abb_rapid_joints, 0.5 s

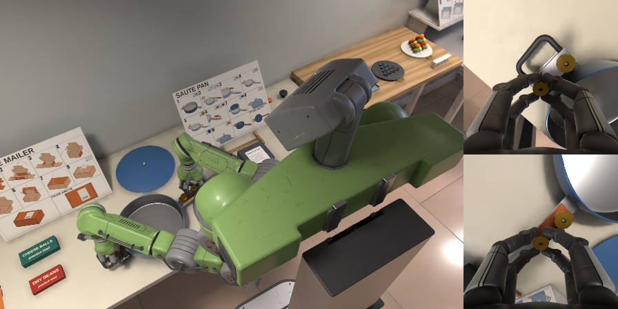R joints -37 39 5 56 136 125 116, 523 142 888, 0 0 -100, 54 84 0, 3, tips 19 -9 146, 18 9 146, -18 8 146, -18 -9 146. L joints 42 -12 73 37 139 121 -118, 408 492 884, 0 0 -100, 82 -58 0, 2, tips 19 10 146, 18 -8 145, -18 -9 145, -18 8 145. Torso joints 760. Base. Camera -262 354 2041, 57 -28 -77, -48 -88 -3
T_ROB_R: MoveAbsJ [-37.4,39.1,5.1,56.1,136.1,124.9,116.3], vmax, fine, tool0;
T_ROB_R: g_MoveTo 2.6;
T_ROB_R: Set_thumb [18.7,-9.3,145.7];
T_ROB_R: Set_index [18.4,9.3,146.0];
T_ROB_R: Set_middle [-18.4,7.6,145.7];
T_ROB_R: Set_ring [-18.4,-9.0,145.7];
T_ROB_L: MoveAbsJ [42.0,-12.0,72.8,37.2,138.9,120.7,-118.4], vmax, fine, tool0;
T_ROB_L: g_MoveTo 1.8;
T_ROB_L: Set_thumb [18.8,9.6,145.6];
T_ROB_L: Set_index [18.4,-8.1,144.9];
T_ROB_L: Set_middle [-18.4,-9.2,145.4];
T_ROB_L: Set_ring [-18.4,7.6,144.8];
Set_torso [759.9];
Set_base [0.0,0.0,0.0];

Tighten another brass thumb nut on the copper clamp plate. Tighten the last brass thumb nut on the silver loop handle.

T_ROB_R: MoveAbsJ [-37.5,36.8,10.6,52.2,137.0,123.4,48.0], vmax, fine, tool0;
T_ROB_R: g_MoveTo 14.7;
T_ROB_R: Set_thumb [18.0,-15.3,147.0];
T_ROB_R: Set_index [18.4,15.6,147.0];
T_ROB_R: Set_middle [-18.4,15.4,146.8];
T_ROB_R: Set_ring [-18.4,-15.0,146.7];
T_ROB_L: MoveAbsJ [41.9,-9.4,63.2,48.0,135.1,126.7,-52.7], vmax, fine, tool0;
T_ROB_L: g_MoveTo 14.4;
T_ROB_L: Set_thumb [18.8,14.8,146.8];
T_ROB_L: Set_index [18.4,-16.4,146.8];
T_ROB_L: Set_middle [-18.4,-15.1,146.5];
T_ROB_L: Set_ring [-18.4,15.6,146.6];
Set_base [0.0,-0.2,0.0];
